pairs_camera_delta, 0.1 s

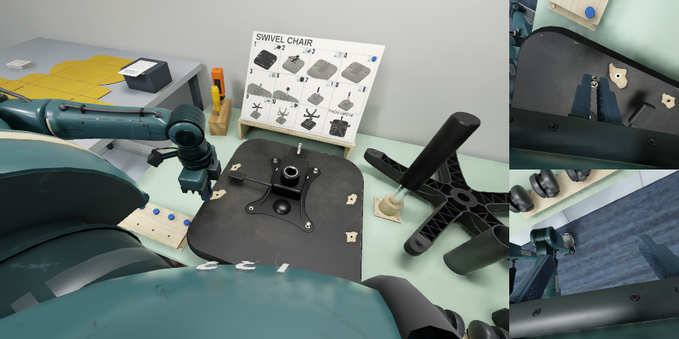R 485 298 185, -1 68 74, 85 39 -35, 110. L -122 61 539, 0 67 74, 15 -73 66, 9. Base. Head 32 48. Camera 587, 0 -67 -74

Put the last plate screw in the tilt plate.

R: position x=+0 y=+0 z=+0 | L: position x=+54 y=+2 z=-1 rotation rx=+0.0 ry=+3.9 rz=+3.9 grip=-9 | base forward=+0 left=+0 turn_left=+0.0
